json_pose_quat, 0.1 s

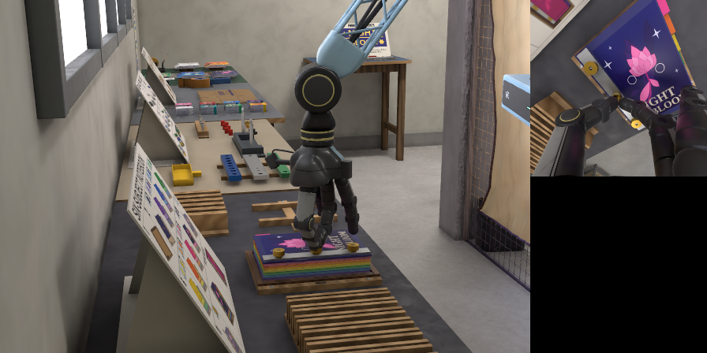R 600 383 87, 0 0 -100, -41 -91 0, 0, tips 0 -13 173, 30 108 170, 0 10 175, -30 95 176. Camera 562 1594 526, 11 -96 -26, -99 -10 -2
{"arm": {"position": [0.600, 0.383, 0.087], "rotation": [0.002, -0.977, 0.212, -0.001], "gripper": 0.000, "thumb": [0.000, -0.013, 0.173], "index": [0.030, 0.108, 0.170], "middle": [0.000, 0.010, 0.175], "ring": [-0.030, 0.095, 0.176]}}

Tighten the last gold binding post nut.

{"arm": {"position": [0.600, 0.384, 0.082], "rotation": [-0.002, -0.906, 0.422, 0.001], "thumb": [0.000, 0.000, 0.166], "middle": [0.000, -0.014, 0.163]}}
